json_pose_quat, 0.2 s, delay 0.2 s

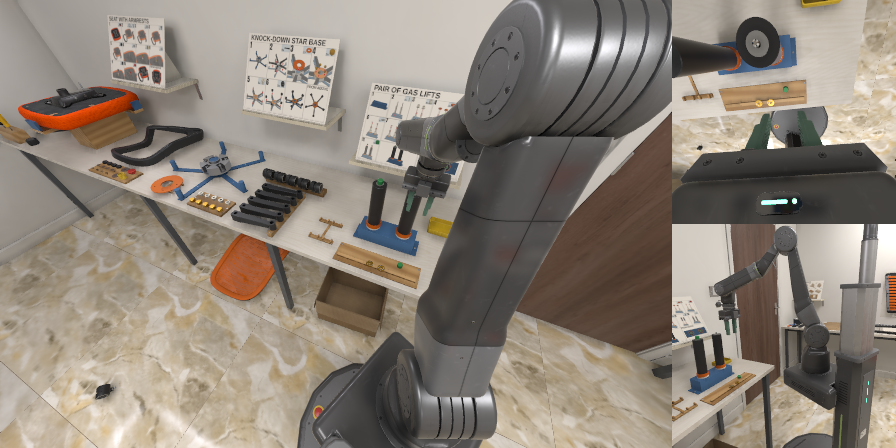R 413 279 278, 0 0 -100, 38 -93 0, 38. Base. Camera -115 60 744, 47 51 -72, 73 -68 0
{"arm": {"position": [0.413, 0.279, 0.278], "rotation": [0.001, 0.981, 0.194, 0.001], "gripper": 0.038}, "base": [0.000, 0.000, 0.000]}

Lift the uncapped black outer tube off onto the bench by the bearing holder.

{"arm": {"position": [0.465, 0.316, 0.294], "rotation": [0.001, 0.981, 0.194, 0.000], "gripper": 0.073}}
